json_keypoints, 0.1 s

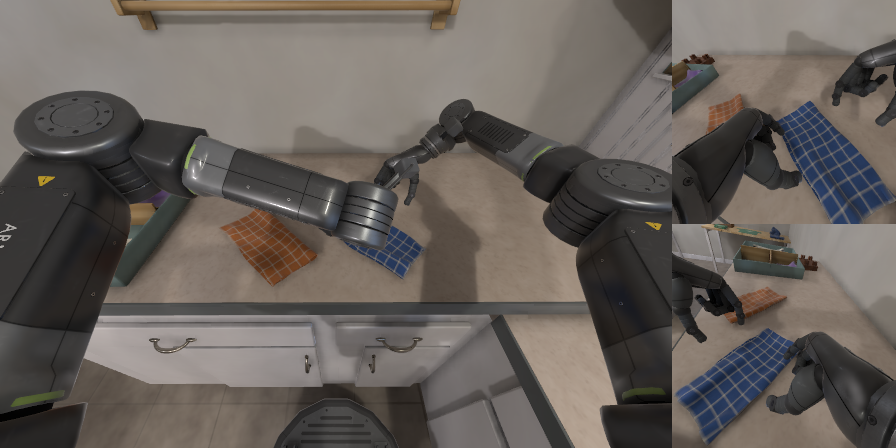R 560 -145 83, -42 16 -89, 36 93 0, 43, tips 15 7 124, 15 86 125, 7 44 74, -10 40 66, -22 39 60. L 440 -44 82, 28 -34 -90, -77 -64 0, 43, tips 15 -7 125, 15 -86 125, 6 -44 74, -10 -40 66, -22 -39 59. Base. Head 0 42. Camera 92 -1 435, 72 0 -69, 0 -100 0
{"right": {"points": [610.1, -164.2, 190.2, 548.4, -174.1, 83.0, 571.4, -114.9, 83.0], "thumb": [14.9, 6.7, 124.1], "index": [14.8, 86.4, 125.3], "middle": [6.6, 44.0, 73.9], "ring": [-9.8, 40.0, 66.1], "little": [-21.5, 38.6, 59.8]}, "left": {"points": [406.7, -3.5, 190.2, 416.4, -64.0, 82.4, 464.6, -23.7, 82.4], "thumb": [15.2, -7.2, 124.7], "index": [14.9, -86.5, 125.4], "middle": [6.1, -43.6, 74.2], "ring": [-9.9, -40.0, 65.8], "little": [-21.7, -39.3, 59.3]}, "base": [0.0, 0.0, 0.000], "head": [0.001, 0.733]}

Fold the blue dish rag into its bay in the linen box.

{"right": {"points": [605.8, -167.1, 176.9, 541.3, -166.1, 70.8, 573.4, -111.1, 70.9], "thumb": [14.8, 7.1, 124.1], "index": [14.9, 85.8, 125.3], "middle": [6.6, 43.9, 74.0], "ring": [-9.9, 40.2, 65.7], "little": [-21.3, 38.6, 59.8]}, "left": {"points": [406.9, -12.7, 177.9, 421.7, -73.0, 70.5, 466.3, -28.6, 70.2], "thumb": [15.0, -7.2, 124.6], "index": [15.0, -85.9, 125.4], "middle": [6.6, -43.6, 73.7], "ring": [-9.9, -40.8, 65.7], "little": [-21.5, -39.3, 59.4]}, "base": [0.0, 0.2, 0.000]}
